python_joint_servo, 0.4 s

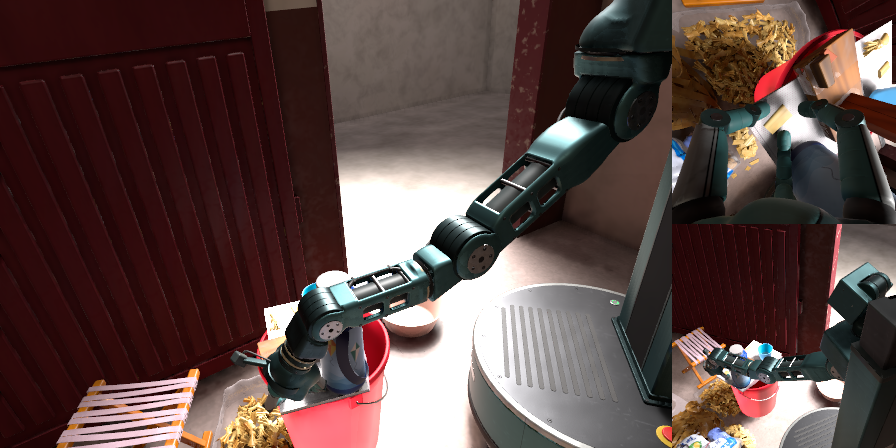R joints -40 51 38 -8 -56 145, 597 326 352, 31 -39 -87, -40 -88 26, 39, tips 0 -28 152, 24 14 152, -24 14 152. Torso joints 163. Camera 291 795 979, 32 -83 -46, -95 -31 -9
arm.servo_j([-0.704, 0.886, 0.668, -0.142, -0.974, 2.525])
arm.gripper.move(0.039)
arm.move_thumb(0.000, -0.028, 0.152)
arm.move_index(0.024, 0.014, 0.152)
arm.move_middle(-0.024, 0.014, 0.152)
torso.move(0.163)

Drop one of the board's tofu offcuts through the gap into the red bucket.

arm.servo_j([-0.704, 0.887, 0.664, -0.143, -0.970, 2.525])
arm.gripper.move(0.027)
arm.move_thumb(0.000, -0.024, 0.151)
arm.move_index(0.018, 0.010, 0.150)
arm.move_middle(-0.018, 0.011, 0.150)
